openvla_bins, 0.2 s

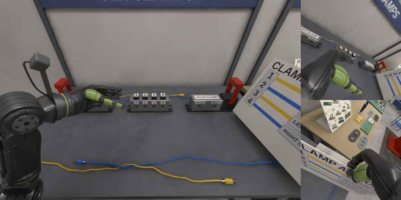R 541 -46 393, -22 72 66, 97 11 20, 0, tips 15 39 124, 23 52 125, 6 52 124, -10 43 56, -22 42 51. L -97 -8 408, 93 13 35, 27 42 -87, 96, tips 15 12 123, 21 -106 124, 4 -106 125, -13 -107 122, -28 -104 102. Base. Head 0 37. Camera 532, 0 -79 -61

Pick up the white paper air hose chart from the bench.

142 133 138 129 134 132 1 128 128 128 128 128 128 128 128 128 128 128 128 128 128 128 128 128 128 128 128 128 255 128 128 128 128 128 128 128 128 128 128 128 128 128 128 128 128 128 128 128 128
